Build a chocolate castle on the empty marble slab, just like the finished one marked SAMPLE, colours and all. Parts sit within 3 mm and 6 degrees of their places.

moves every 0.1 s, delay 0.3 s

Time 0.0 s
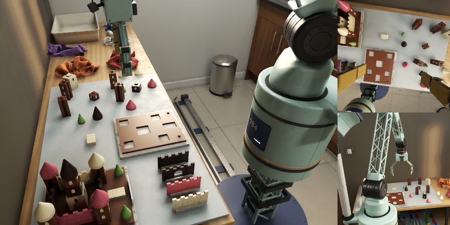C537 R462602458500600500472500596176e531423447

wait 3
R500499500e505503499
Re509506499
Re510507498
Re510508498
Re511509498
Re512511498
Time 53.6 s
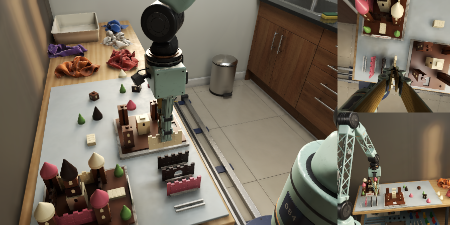C537 R497629401501600497472503596005e568452385

R475489556
R474489556
R474490554
R477491551
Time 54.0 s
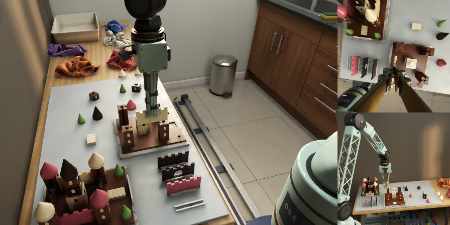C537 R486623426500600498471502596005e563455396

R481499543
R486508533
R491515519
R496517508
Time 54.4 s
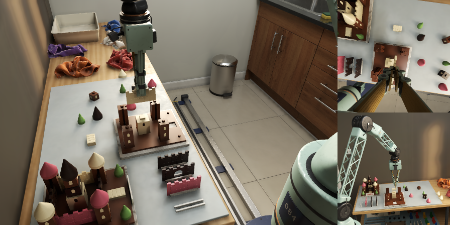C537 R476620447501600498472502596005e556461406

R498513502
R500509500
hold
hold
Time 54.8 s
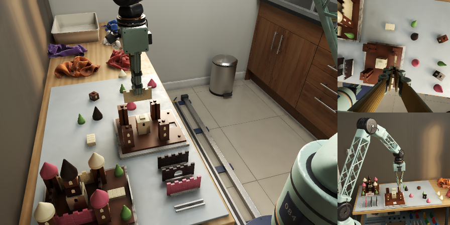C537 R473626452500600499472501596005e551464410

hold
hold
hold
R500502501
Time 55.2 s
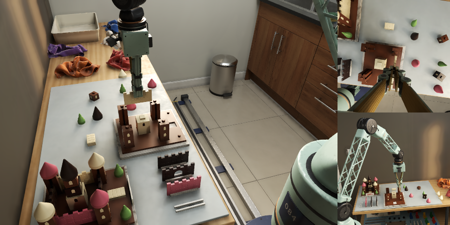C537 R473627452500600500472500596005e551464410

R500505501
R500506501
R500505500
R500505500
R499505500
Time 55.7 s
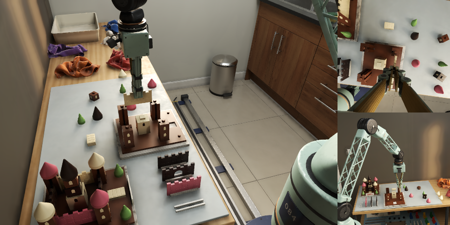C537 R473629452500600500472500596005e550465411

R500505500
hold
hold
hold
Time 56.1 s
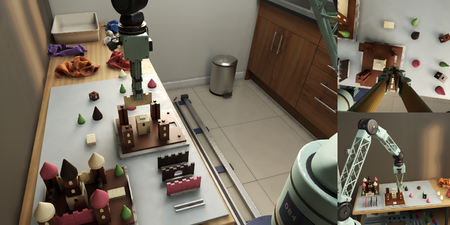C537 R473631452500600500472500596005e549466411

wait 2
R500507500
R500516500
R499524500
R500527500
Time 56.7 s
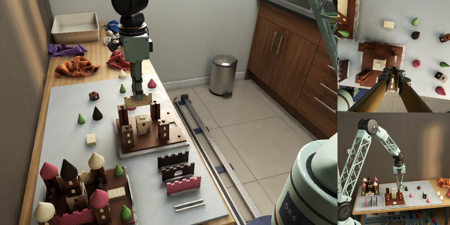C537 R473632452500600500472500596005e549466412

R500526500
R500523500
R500516500
R500509500
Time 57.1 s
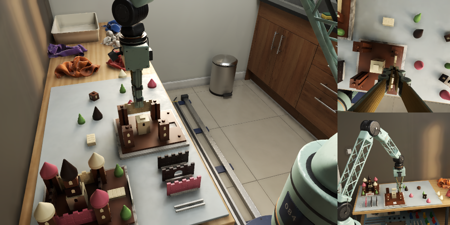C537 R473642452500600500472500596005e543471415

R500503500
hold
hold
R500500500500500500512
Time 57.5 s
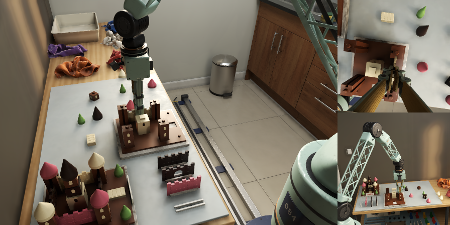C537 R473649452500600500472500596005e540473416

hold
hold
hold
hold
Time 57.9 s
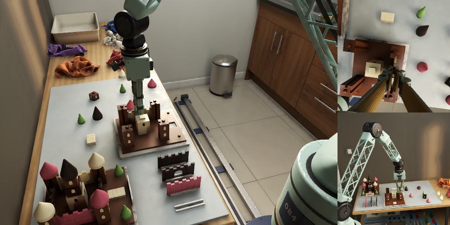C537 R473649452500600500472500596016e540473416

hold
R500491500
R500480500
R496468500
R489464501500500499524
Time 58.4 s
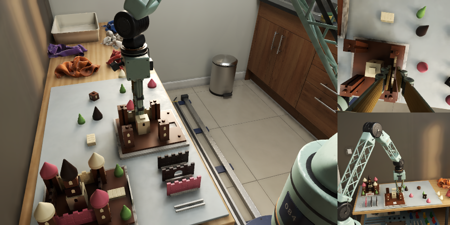C537 R473647452500600500472500596018e541473416

R474470501
R459482502
R447496503
R440504503
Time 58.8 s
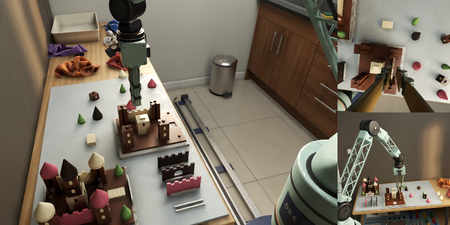C537 R468633452500600500472499596023e545469412

R436510503500500501500
R436512502
R437513502
R439516503
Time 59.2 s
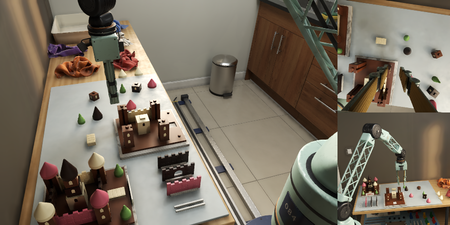C537 R443633453502600500472501596042e529480414

R450522502
R463528502
R479525501
R491519500
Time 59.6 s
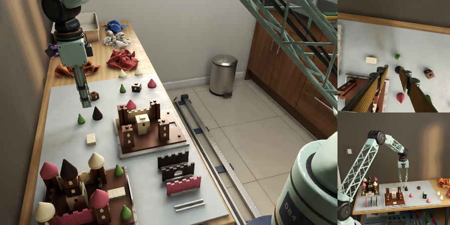C537 R418639454503600500472501596042e512498416

R498508500
hold
R501501500
hold
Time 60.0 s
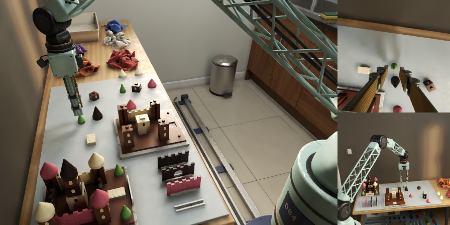C537 R412647454501600500472500596042e507504417

hold
hold
R499499500
hold
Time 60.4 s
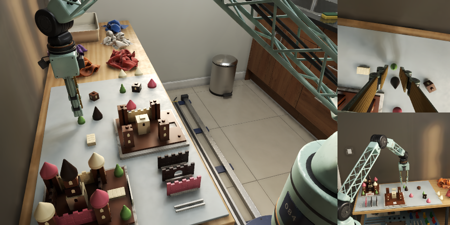C537 R413647454500600500472500596042e507503417

R499500501
hold
hold
hold
R501508499500501500500
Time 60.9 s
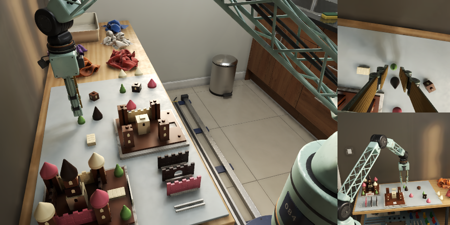C537 R412647454500600500472500596042e507504417

R501516499
R501525499
R501527500
R500522500
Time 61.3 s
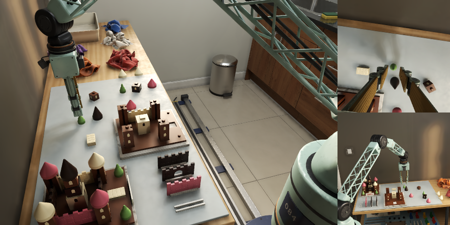C537 R412649454500600500473500596042e506505417

R500512500
R500504500
hold
hold
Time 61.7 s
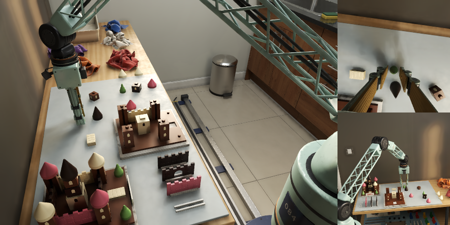C537 R413659454501600500472500596042e503509418

R500500500500500500483
hold
hold
hold
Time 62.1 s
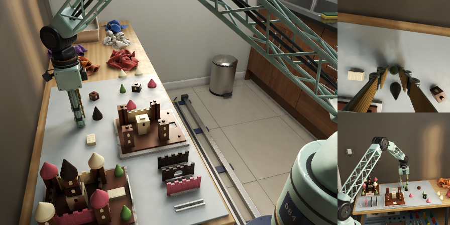C537 R413660454500600500472500596042e503509418

hold
hold
hold
hold
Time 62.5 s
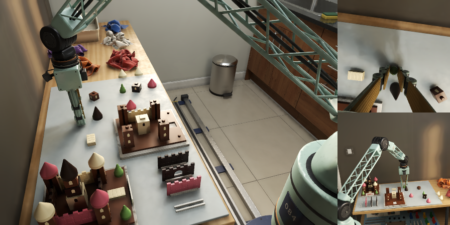C537 R413660454500600500472500596028e503509418

R500501500
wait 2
R500492500
R500481500
R501463499
R502453499
R509453497
R518463495
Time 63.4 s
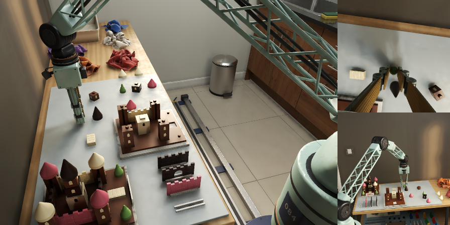C537 R413654454500600500472500596028e506505417

R534473491
R548480487
R556488484
R558494483
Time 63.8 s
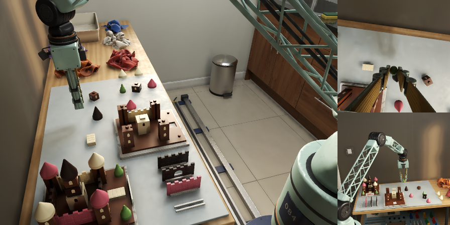C537 R418636452499600501472499596028e517491413

R559497483
R559498484
R559498484
R559498484
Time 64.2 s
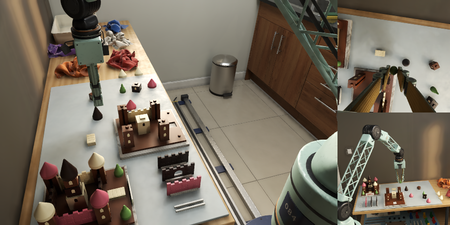C537 R443632446497600501472498596028e534475408

R559497483
R558497483
R559498483
R559499484
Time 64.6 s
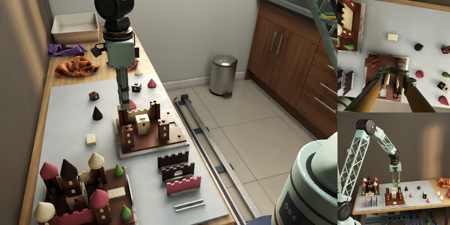C537 R469631439498600501472498596028e551463403

R558502484
R554508484
R543518488
R531526492
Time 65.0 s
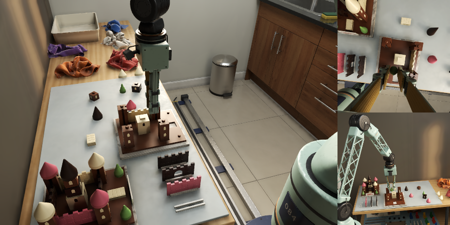C537 R495630432498600501472499596028e567454398

R517534496
R506536498
R501529499
R500517500
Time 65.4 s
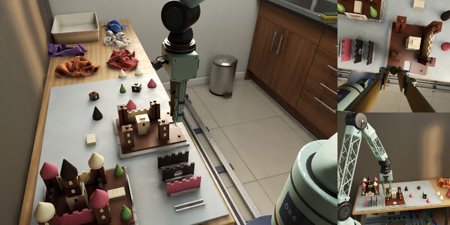C537 R512639427499600500472500596028e566455400

R500509500
R500506500
hold
hold
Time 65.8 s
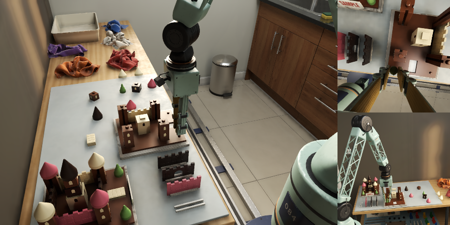C537 R512650427501600500472500596028e558459404

hold
R500502500
R501504500
R501505500
R501505500
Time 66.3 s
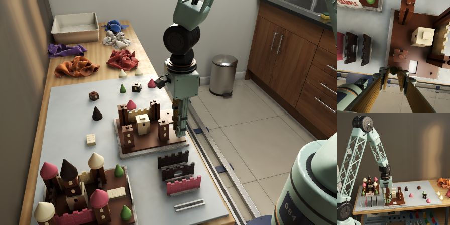C537 R512651427500600500472500596028e557460405

R500506500
R500506500
R500505500
R500504500
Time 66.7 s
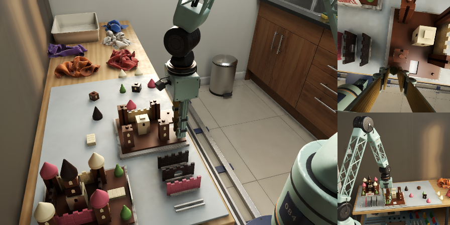C537 R513653427500600500472500596028e555461406

hold
hold
R500500500500499500512
hold
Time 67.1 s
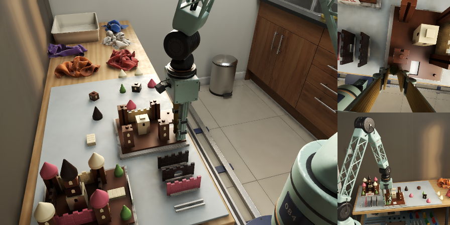C537 R513655427500600500472500596028e554462406

R500500500500500500500
hold
hold
hold
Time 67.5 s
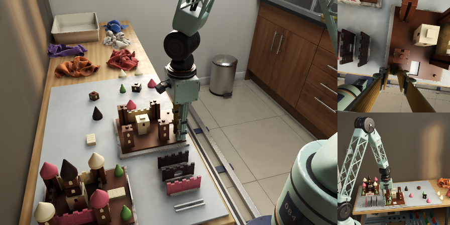C537 R513655427500600500472500596035e554462406

R500490500
R500480499
R501469496
R500465490500500500480
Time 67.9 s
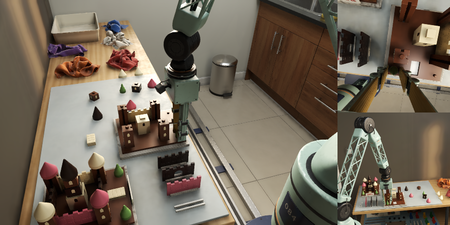C537 R512654427500600500472500596040e555461406

R501468476
R500479463
R500492453
R501500448
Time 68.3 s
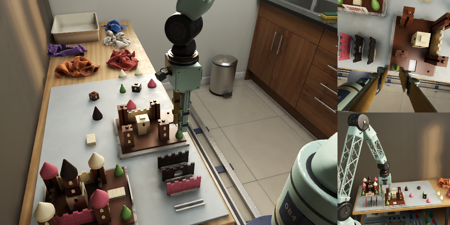C537 R513639422499600501472499596032e568453396

R500505446
R501506445
R501506445
R502506446
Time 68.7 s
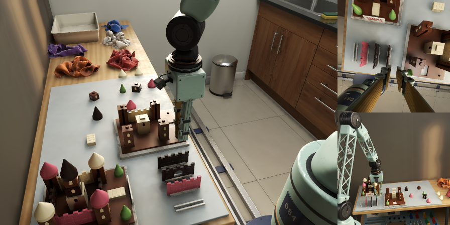C537 R513638400500600502472498596020e569451384

R501508452
R501512460
R501514474
R501513487
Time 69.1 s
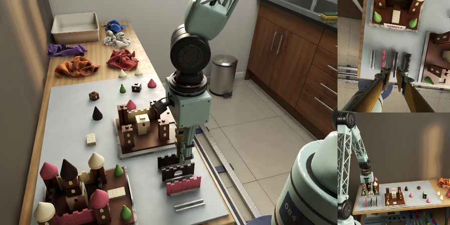C537 R514641378500600503472497596020e567451372

R500508497
hold
R500500500
hold
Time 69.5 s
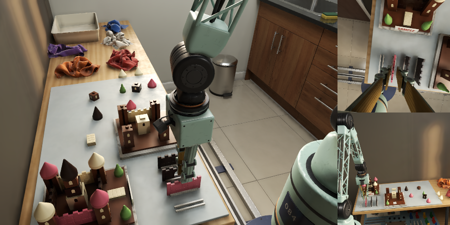C537 R514646371500600502472499596020e562453369

hold
hold
R500505500
R500511499
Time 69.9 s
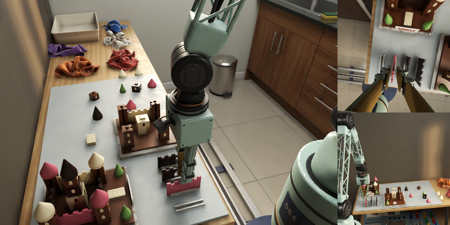C537 R514646370500600500472500596020e562453370

R500515499
R501516500
R501513500
R500508500
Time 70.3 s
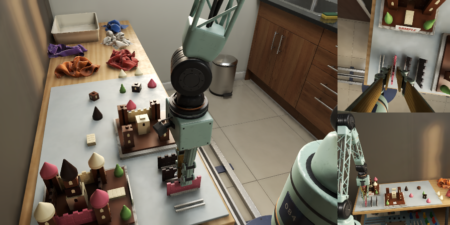C537 R514650370500600500472500596020e557455370

hold
hold
R500500500500499500487
hold
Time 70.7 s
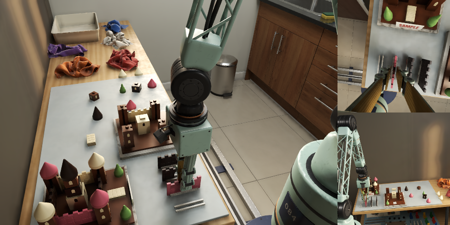C537 R514654370500600500472500596020e553458370

R500500500500500500500
R500500500
hold
hold
hold
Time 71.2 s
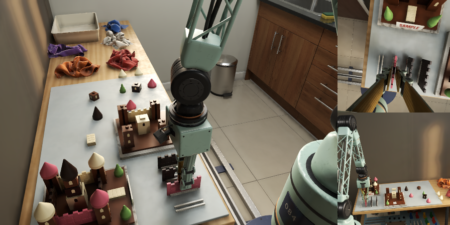C537 R514654370500600500471500596005e553458370

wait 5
R500501500
hold
hold
R500492500
R499481502
R495468510
R488462520
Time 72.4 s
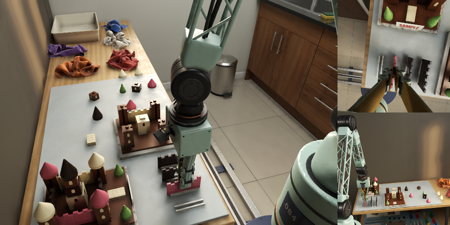C537 R514653370500600500471500596005e554457370

R482464531
R476472539
R473479544
R472483545
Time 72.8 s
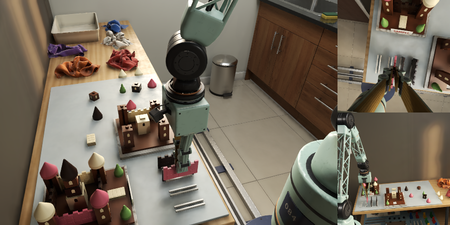C537 R510637378500600499471500596005e568450374

R472485546502501500500
R472485546
R473484546
R473486544
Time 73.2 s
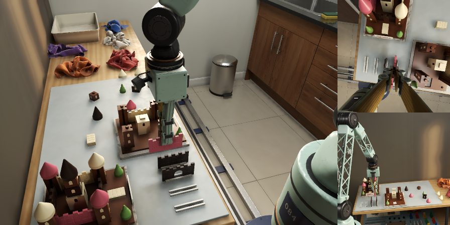C537 R497629397501600498472502596005e568451383

R476491538
R481497531
R489506520
R495512509
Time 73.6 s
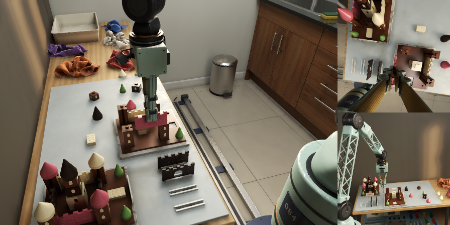C537 R486623416501600498472502596005e564454391

R498512502
R499508501
R500504500
hold
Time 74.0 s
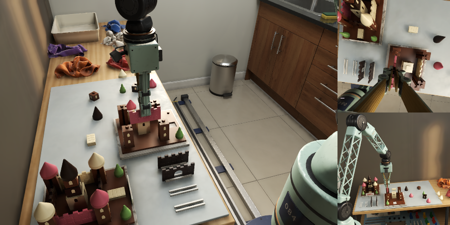C537 R483627421501600499472501596005e559457394

hold
hold
R500501500
R499503501
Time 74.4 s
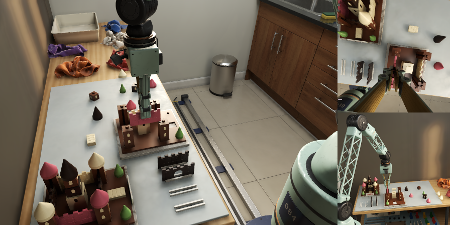C537 R483628421500600500472500596005e558457394

R499505501
R500505500
R500505500
R500505500
R500505500
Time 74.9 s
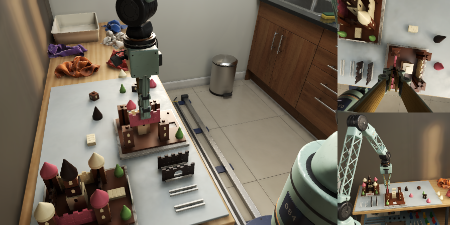C537 R482629421500600500472500596005e557458394

R500502500
hold
hold
R500507500
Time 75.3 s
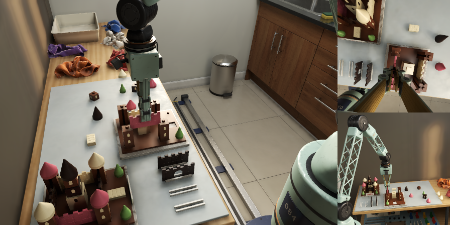C537 R483631421500600500472500596005e556458395

R500516500
R500524500
R500527500
R500527500
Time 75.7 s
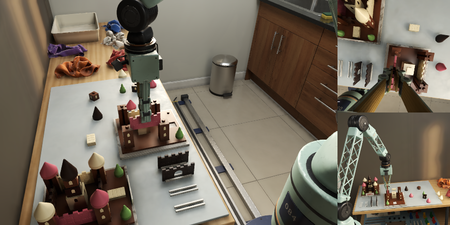C537 R482635421500600500472500596005e553460396

R500523500
R500515500
R500509500
hold
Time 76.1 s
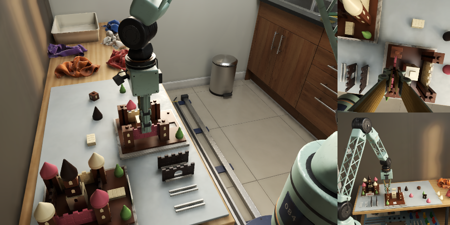C537 R482646421501600500472500596005e545465398

R500501500
hold
hold
R500500500500500500512
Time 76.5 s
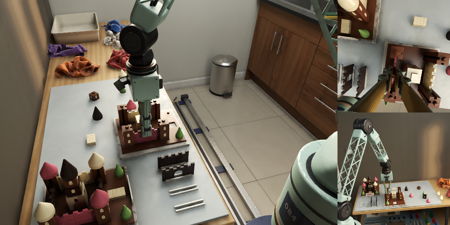C537 R482649421500600500472500596005e544466399

hold
hold
hold
hold
hold
